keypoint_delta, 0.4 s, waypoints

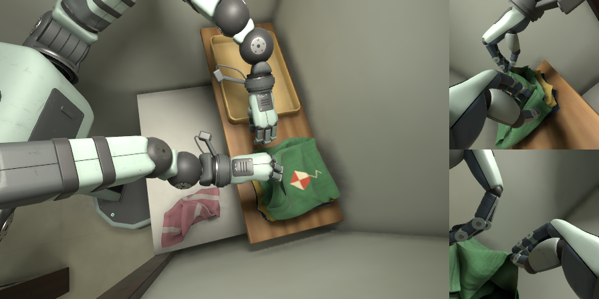R 157 452 112, 74 67 3, 67 -74 2, 0, tips 13 29 104, 19 39 104, 3 37 105, -11 38 102. L 127 492 207, 7 97 -23, -27 24 93, 23, tips 13 -22 104, 17 -57 105, 4 -57 105, -10 -57 102. Base. Camera 965, 9 94 32, 99 -10 0

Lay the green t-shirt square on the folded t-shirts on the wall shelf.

R477544505501498500501498501t500505499i499496498m500498499r500500500 L500500500499501504501499496t500500500i500500500m500500500r500500500 B500500500
